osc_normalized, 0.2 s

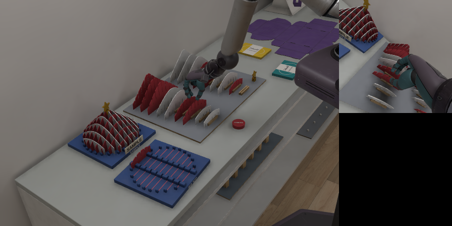R 492 320 129, 13 3 -99, 90 41 13, 17, tips 15 31 125, 24 63 126, 6 63 125, -10 40 66, -21 39 59. Base. Camera -657 1034 997, 73 -38 -57, -51 -86 -7

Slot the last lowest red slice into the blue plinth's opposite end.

[0.094, -0.287, -0.032, 0.006, 0.004, -0.012, 0.65, 0.000, 0.000, 0.000, 0.000, 0.000, 0.000, 0.000, 0.000, 0.000, 0.000, 0.000, 0.000, 0.000, 0.000, 0.000, 0.000, 0.000, 0.000]
